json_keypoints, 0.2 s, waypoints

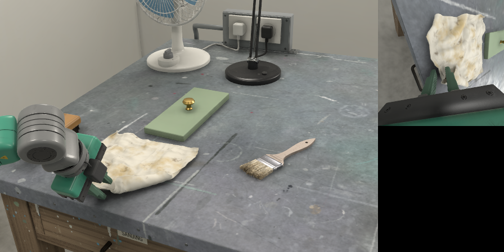R 437 32 24, -2 56 -83, -3 83 56, 22. Base. Camera 959 -566 563, -42 78 -47, 89 45 -5
{"arm": {"points": [439.8, -35.7, 123.5, 437.5, 14.5, 12.5, 436.3, 49.1, 36.1]}, "base": [0.0, 0.0, 0.000]}

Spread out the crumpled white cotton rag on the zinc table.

{"arm": {"points": [440.4, -48.3, 149.5, 438.3, 2.0, 38.5, 437.0, 36.6, 62.1]}}
